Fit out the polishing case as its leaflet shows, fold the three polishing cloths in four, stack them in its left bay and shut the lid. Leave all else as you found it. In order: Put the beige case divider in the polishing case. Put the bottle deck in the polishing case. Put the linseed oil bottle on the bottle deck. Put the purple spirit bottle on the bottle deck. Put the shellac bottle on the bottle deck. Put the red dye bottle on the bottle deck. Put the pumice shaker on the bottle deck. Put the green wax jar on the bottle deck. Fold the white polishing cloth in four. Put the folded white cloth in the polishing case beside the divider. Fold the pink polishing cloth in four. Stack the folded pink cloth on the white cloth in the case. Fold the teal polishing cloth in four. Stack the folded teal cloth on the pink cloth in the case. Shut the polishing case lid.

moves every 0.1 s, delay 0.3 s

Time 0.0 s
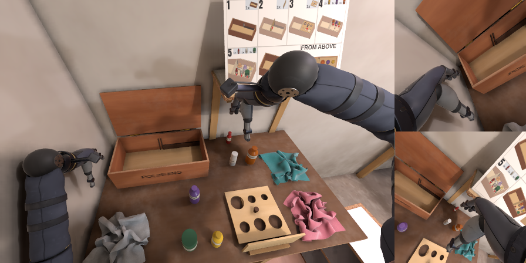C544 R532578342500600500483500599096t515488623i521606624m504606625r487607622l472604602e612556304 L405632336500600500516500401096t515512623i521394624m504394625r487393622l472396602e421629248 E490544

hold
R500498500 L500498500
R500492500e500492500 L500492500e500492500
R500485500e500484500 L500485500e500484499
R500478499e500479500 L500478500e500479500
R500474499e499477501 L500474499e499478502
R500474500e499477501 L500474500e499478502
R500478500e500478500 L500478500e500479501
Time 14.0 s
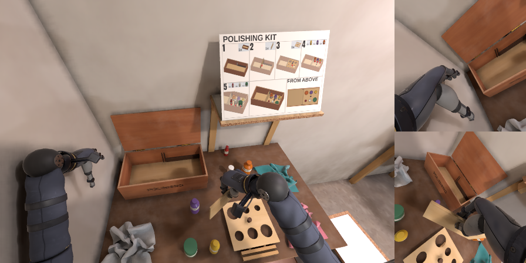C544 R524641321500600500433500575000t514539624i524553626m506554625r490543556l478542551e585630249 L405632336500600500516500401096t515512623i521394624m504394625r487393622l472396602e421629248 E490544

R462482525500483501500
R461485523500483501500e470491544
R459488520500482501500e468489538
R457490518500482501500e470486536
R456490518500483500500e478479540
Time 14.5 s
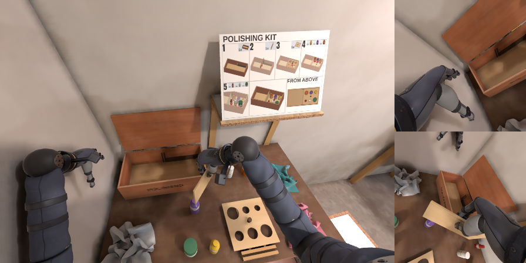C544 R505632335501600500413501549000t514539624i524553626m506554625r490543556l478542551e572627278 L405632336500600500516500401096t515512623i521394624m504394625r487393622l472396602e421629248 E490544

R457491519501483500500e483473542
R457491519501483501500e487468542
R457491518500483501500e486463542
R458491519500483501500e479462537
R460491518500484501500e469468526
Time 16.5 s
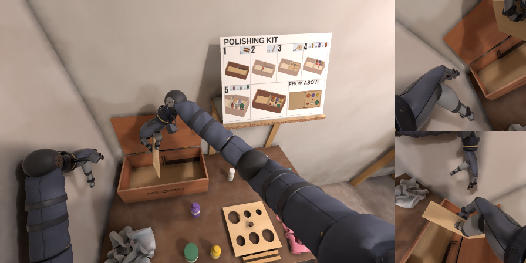C544 R458622355500600500401500486000t514539624i525552626m506554625r490543556l478542551e540595315 L405632336500600501516501401096t515512623i521394624m504394625r487393622l472396602e421629249 E490544

hold
hold
hold
hold
hold
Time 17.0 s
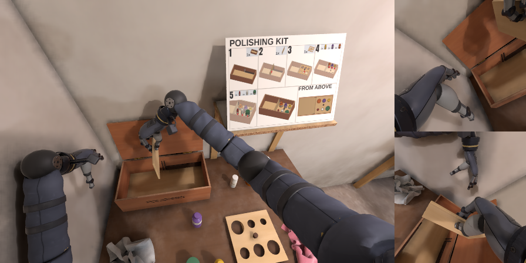C544 R458622354500600500401500485000t514539624i525552626m506554625r490543556l478542551e541596313 L405632334500600500516500401096t515512623i521394624m504394625r487393622l472396602e421629247 E491544

hold
hold
hold
R501497495
R501504499e500504500 L500503499e500504500
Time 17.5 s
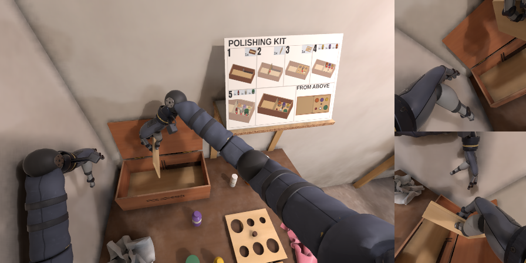C544 R458623354500600500401500486000t514539624i525552626m506554625r490543556l478542551e540595312 L405632335500600500516500401096t515512623i521394624m504394625r487393622l472396602e421629247 E490544

R500513503e500511500 L499513503e500511500
R500520503e500518500 L500520503e500518500
R500524501e500522500 L500524501e501522498
R500525498e500523499 L500526498e501523497
R500522498e500522499 L501523498e501522498
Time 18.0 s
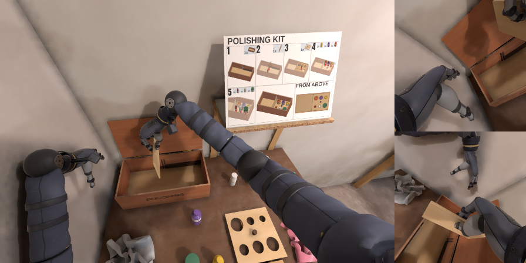C544 R458623355500600500401500486000t514539624i525552626m506554625r490543556l478542551e540595314 L405632336500600500516500401096t515512623i521394624m504394625r487393622l472396602e421629248 E490544

R500520499e500521500 L501520499e500521500
R500520501i491472484e500521500 L500520501e500521501
R500521501e500521500 L500521501e500521500
R500521500e500521500 L500521500e500521500
R500520499e500521500 L500520499e500521500
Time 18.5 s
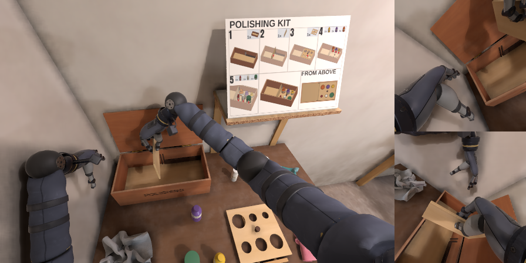C544 R458624355500600500401500486000t514539624i525552626m506554625r490543556l478542551e540596314 L405633336500600500516500401096t515512623i521394624m504394625r487393622l472396602e421630248 E490544

R501517499e500520501 L500518499e499520501
R500512500e500517502 L500512500e498518504
L500506500
R500501500 L500501500
hold
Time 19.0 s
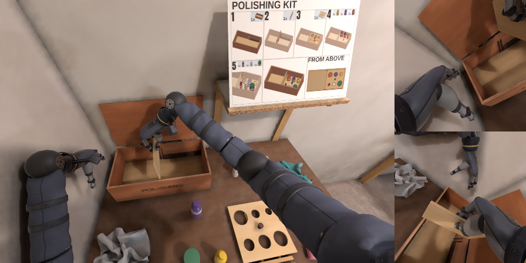C544 R458623355500600500401500486000t514539624i524552626m506554625r490543556l478542551e540595314 L405632336500600500516500401096t515512623i521394624m504394625r487393622l472396602e421629248 E490544

hold
hold
R500503503500501501500
R499506505499502501500
R498507506499502501500
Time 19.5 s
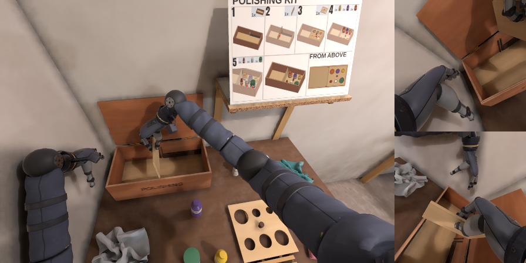C544 R458622355500600500401500486000t514539624i524552626m506554625r490543556l478542551e540595314 L405632336500600500516500401096t515512623i521394624m504394625r487393622l472396602e421629249 E490544

R498505505500502502500
R498506505500503502500
R499506505
R499504503500501501500
hold
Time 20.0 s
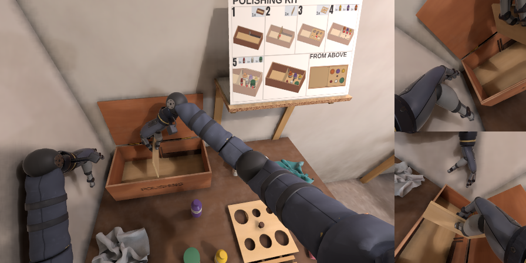C544 R457625358497600499401497490000t514539624i524552626m506554625r490543556l478542551e539596314 L405632336500600500516500401096t515512623i521394624m504394625r487393622l472396602e421629249 E490544

R500500500
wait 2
R500501500
R500503501499501500500
R500505501
R500505500
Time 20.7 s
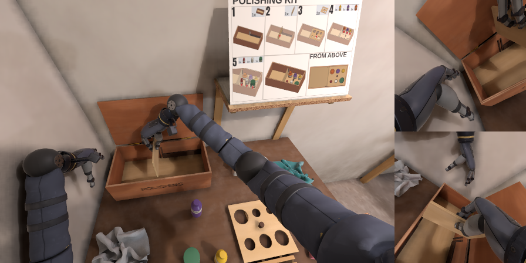C544 R456627359496600499401496491000t514539624i524552626m506554625r490543556l478542551e539596313 L405632336500600500516500401096t515512623i521394624m504394625r487393622l472396602e421629248 E490544

R500506500
R500507500
R500507500
R500506500t510544472i491471483
R500506500
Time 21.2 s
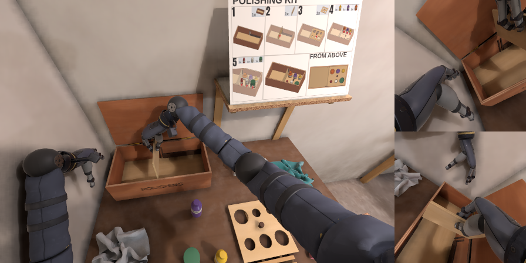C544 R456630359496600498400496492000t514539624i524552626m506554625r490543556l478542551e539597313 L405632336500600500516500401096t515512623i521394624m504394625r487393622l472396602e421629249 E490544

R500506500
R500506500
R500505500
R500503499
R501502499
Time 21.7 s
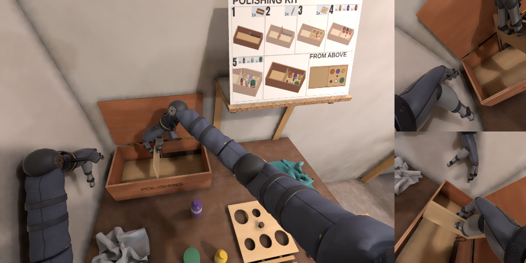C544 R456633359496600498400496492000t515539624i524552626m506554625r490543556l478542551e538598312 L405632336500600500516500401096t515512623i521394624m504394625r487393622l472396602e421629248 E490544

R501501500
hold
hold
hold
hold
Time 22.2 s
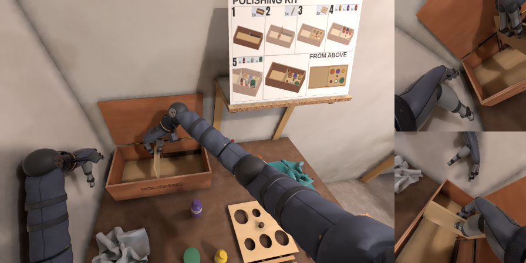C544 R456635359496600498400496492000t515539624i524552626m506554625r490543556l478542551e538598312 L405632336500600500516500401096t515512623i521394624m504394625r487393622l472396602e421629248 E490544

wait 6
R500501500500499500500
R500502500
R500502499
R500502499
R501503500
R501503500
R500503500
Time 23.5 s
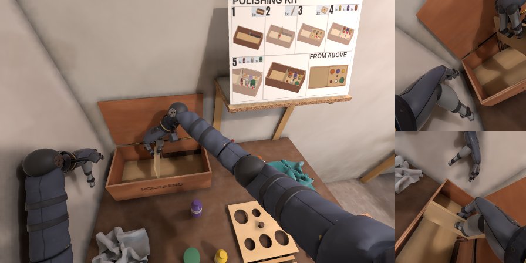C544 R456635359496600498401496491000t515539624i524552626m506554625r490543556l478542551e538598312 L405632336500600500516500401096t515512623i521394624m504394625r487393622l472396602e421629248 E490544

R500503500
hold
R500502500
hold
R500501499
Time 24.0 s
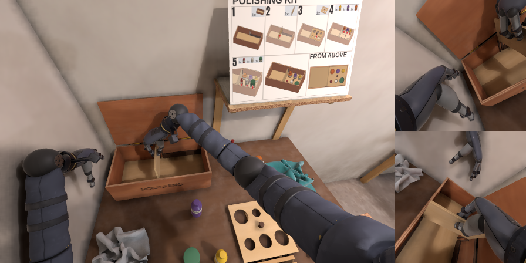C544 R457637359496600498401496491000t515539624i524552626m506554625r490543556l478542551e538599311 L405632336500600500516500401096t515512623i521394624m504394625r487393622l472396602e421629248 E490544

hold
hold
hold
Rt509544473i491470483
hold
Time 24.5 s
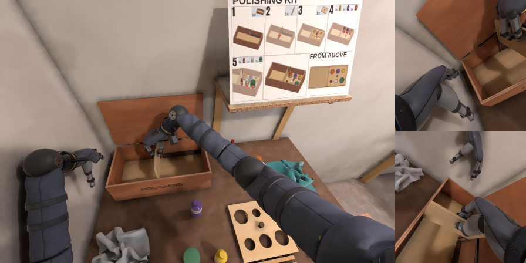C544 R456638359496600498401496491000t515539624i524552626m506554625r490543556l478542551e538599311 L405632336500600500516500401096t515512623i521394624m504394625r487393622l472396602e421629248 E490544

hold
R500502500
R500504500e502498502
R500507500e503497503
R501509500e503499502
R501511500
R500511500
R500510499
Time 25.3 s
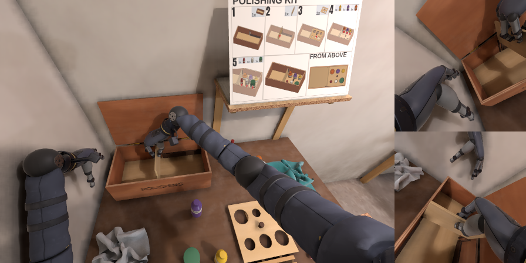C544 R456640359497600498401496491000t515539624i524552626m506554625r490543556l478542551e539598312 L405632336500600500516500401096t515512623i521394624m504394625r487393622l472396602e421629248 E490544

R500510499
R500511500
R500511500
R500510500
R500510500e500499501
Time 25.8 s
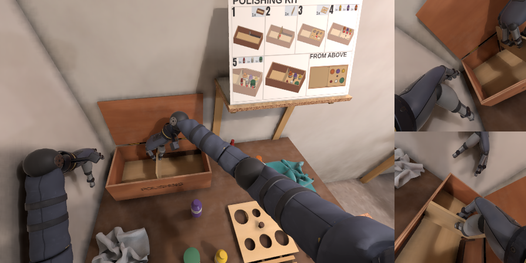C544 R457646359496600498401496491000t514539624i524552626m506554625r490543556l478542551e538600311 L405632336500600500516500401096t515512623i521394624m504394625r487393622l472396602e421629248 E490544

R500510499e501498502
R501510500e501498502
R500510500e500499501
R500510500e499499501
R500509499e499499501
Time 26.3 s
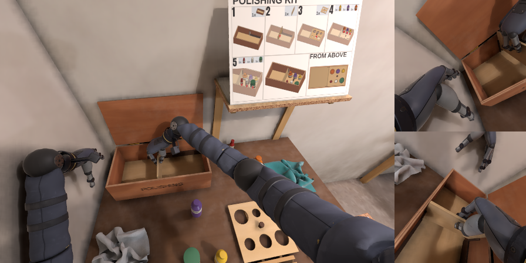C544 R456652359496600498401496491000t514539624i524552626m506554625r490543556l478542551e538600311 L405632336500600500516500401096t515512623i521394624m504394625r487393622l472396602e421629248 E490544

R500507500e499498501
R500506500e499499501
R500504500
Ri491470482m499480488
hold
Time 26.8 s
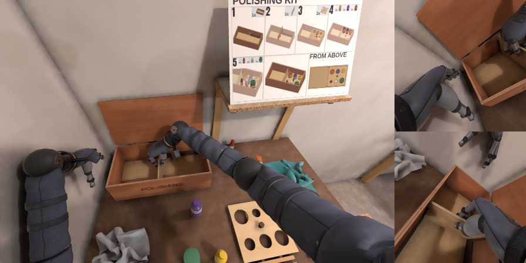C544 R457657359496600498401496491000t514539624i524552626m506554625r490543556l478542551e537599311 L405632336500600500516500401096t515512623i521394624m504394625r487393622l472396602e421629248 E490544

hold
R500502499
R500503499
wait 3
Rt504525490i495484493m500490495
Rt500501500i500500501m500499500
Rt500499500i499502500m499502500
R501503499t499498499i497504500m499503500
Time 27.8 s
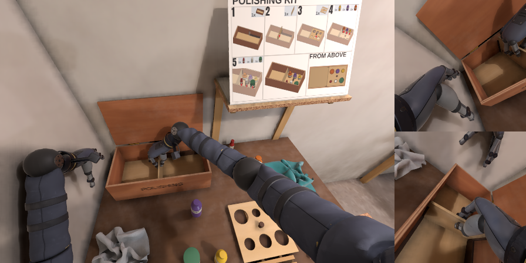C544 R456658359496600498401496491000t514538624i524552626m506553625r490543556l478542551e537599311 L405632336500600500516500401096t515512623i521394624m504394625r487393622l472396602e421629249 E490544

R501503500t500498499i499505500m500504500
Rt500494499i500511500m500508500r500499502l500499502
Rt501486499i501520497m500515500r500500504l500499504
Rt501490500i499518498m500510500r500499504l500499503
Ri499508499r500497504l501498503
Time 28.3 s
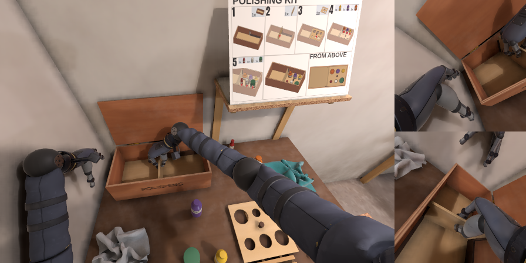C544 R457658359496600498400496491007t514534624i524554627m506558625r490543556l478541551e537599311 L405632336500600500516500401096t515512623i521394624m504394625r487393622l472396602e421629249 E490544

Rt500500501r500498504l501498503
Rt500501500i500497500r500499505l501499503
Rr500501503
Rr500500502l500500502
Rr500500501
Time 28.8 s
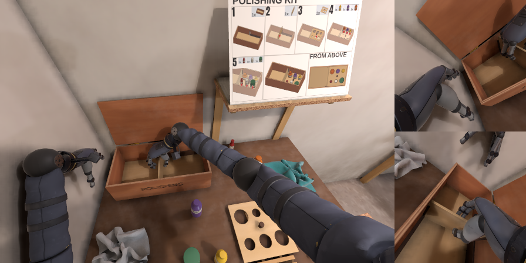C544 R457659359496600498401496491031t515523625i523570625m506569625r490540563l479539557e537599311 L405632336500600500516500401096t515512623i521394624m504394625r487393622l472396602e421629249 E490544

hold
R500494500500500499500t500495500i500505500m500505500
R501484499500499499500
R504471498501499498500e515492509
R507459496502500498500
R514461493501505498500
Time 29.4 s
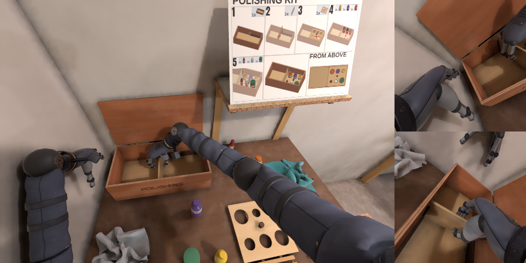C544 R456657359497600498401497490035t515522624i523572625m506572625r490540566l478538559e538599311 L405632336500600500516500401096t515512623i521394624m504394625r487393622l472396602e421629248 E490544

R523477488500512499500
R529490485499516499500
R530496484499518500500
R529498485500518500500
R528499485500518500500
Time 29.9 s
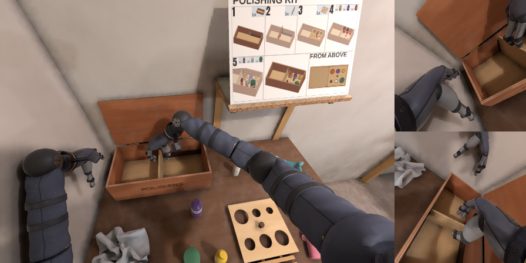C544 R464641355500600500400500501040t515519624i523574625m506574625r490540566l478538559e556599313 L405632336500600500516500401096t515512623i521394624m504394625r487393622l472396602e421629249 E490544

R528499485499518500500
R529499486499518500500
R529499486500517500500
R529499485500517500500
R529499485499518499500
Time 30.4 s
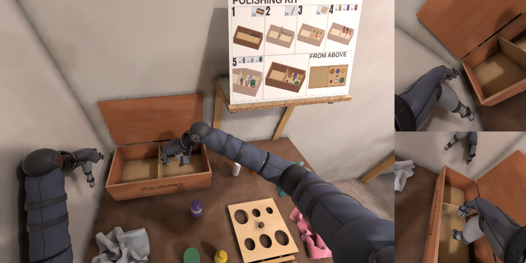C544 R480640347500600500406500534040t515519624i523574625m506574625r490540566l478538559e576605306 L405632336500600500516500401096t515512623i521394624m504394625r487393622l472396602e421629249 E490544

R529499485499518499500
R528499485500518500500
R529498486500518500500
R528499486500517499500
R527500486500517499500
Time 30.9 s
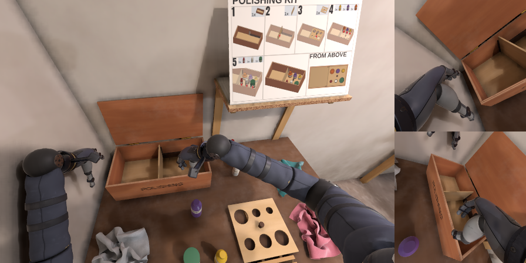C544 R496639339500600500422500563040t515519624i523574625m506574625r490540566l478538559e589608296 L405632336500600500516500401096t515512623i521394624m504394625r487393622l472396602e421629249 E490544

R525501487500518500500
R522502489500518500500
R520503490499518499500
R519504491499518499500
R518505492500517500500e505503488
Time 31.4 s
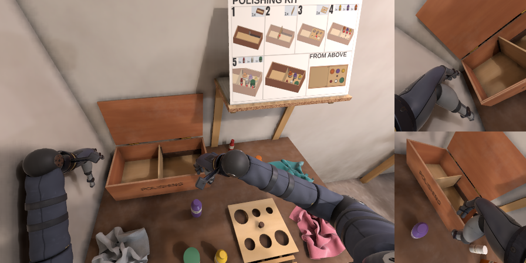C544 R510639332499600501448499585040t515519624i523574625m506574625r490540566l478538559e598611285 L405632336500600500516500401096t515512623i521394624m504394625r487393622l472396602e421629249 E490544

R518505492500517500500e505503488
R518505491500518499500e503505488
R518505491500518499500
R517505491500517500500
R518505491500518500500
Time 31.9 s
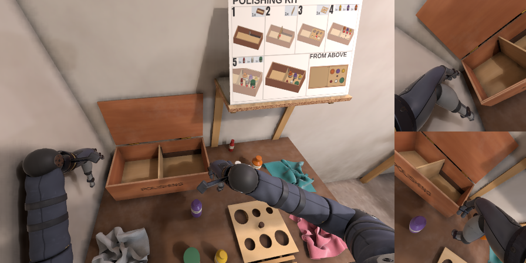C544 R520641327499600500478500598040t515519624i523574625m506574625r490540566l478538559e601613278 L405632336500600500516500401096t515512623i521394624m504394625r487393622l472396602e421629249 E490544

R514504493500514499500
R507502497
hold
R500500500500500500500
R499500500
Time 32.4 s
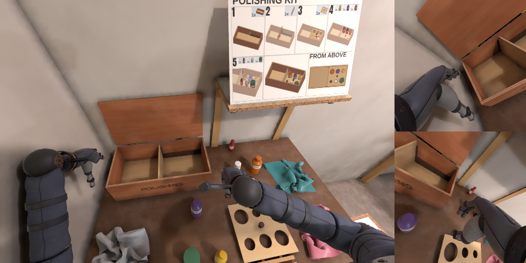C544 R528643323500600500507500600040t515519624i523574625m506574625r490540566l478538559e601615273 L405632336500600500516500401096t515512623i521394624m504394625r487393622l472396602e421629249 E490544

hold
R504501498500504500500
R511503495500511500500
R517504492500516500500
R518504491500518500500
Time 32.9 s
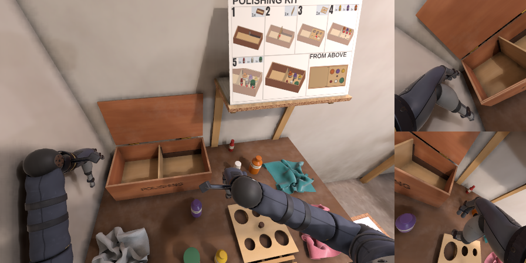C544 R529644323500600500510500600040t515519624i523574625m506574625r490540566l478538559e601616272 L405632336500600500516500401096t515512623i521394624m504394625r487393622l472396602e421629248 E490544

R518504491500518500500
R518505491499518500500e499504491
R518505491499518499500e500503492
R518505492500518499500
R518504492500518499500
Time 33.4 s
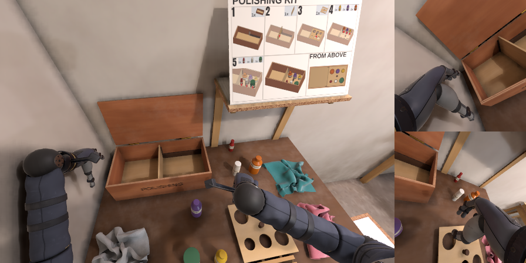C544 R539646318499600500540500591040t515519624i523574625m506574625r490540566l478538559e601618266 L405632336500600500516500401096t515512623i521394624m504394625r487393622l472396602e421629249 E490544

R516504492500517500500e486516473
R517504492500517500500e469527453
R518506490500518499500e461527448
R517506490500519499500e460521456
R513507491500518499500e461515465
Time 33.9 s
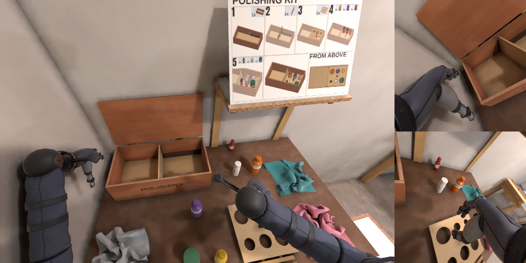C544 R548648314499600500568501574040t515519624i523574625m506574625r490540566l478538559e595625253 L405632336500600500516500401096t515512623i521394624m504394625r487393622l472396602e420629248 E490544

R510509491500518499500e463511472
R508510491500518499500e465508477
R507509490500518499500e467506481
R506509490500518500500e469504484
R506510490500518500500e470503486
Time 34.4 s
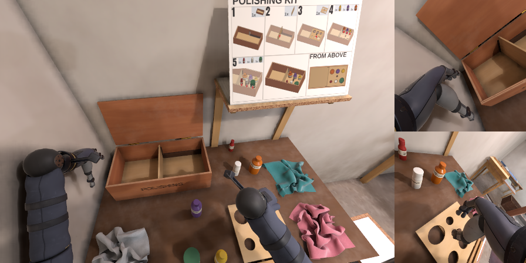C544 R555652309500600500589500546040t515519624i523574625m506574625r490540566l478538559e575633235 L405632336500600500516500401096t515512623i521394624m504394625r487393622l472396602e421629248 E490544

R507510490500517499500e472502488
R507509491500517499500e473501490
R507509491500518500500e474499492
R506509491500517500500e476499494
R505508492500514499500e480499496
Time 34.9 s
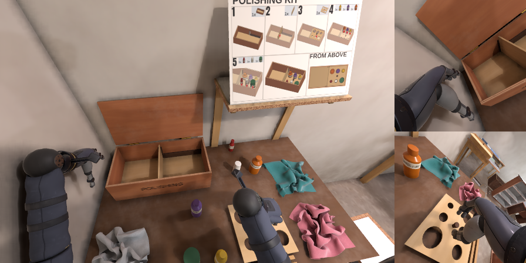C544 R559657304500600500599500515040t515519624i523574625m506574625r490540566l478538559e559634227 L405632336500600500516500401096t515512623i521394624m504394625r487393622l472396602e421629249 E490544

R504506494500511499500e485499498
R503504496500509500500e489499499
R502503497500506500500e493500500
hold
hold
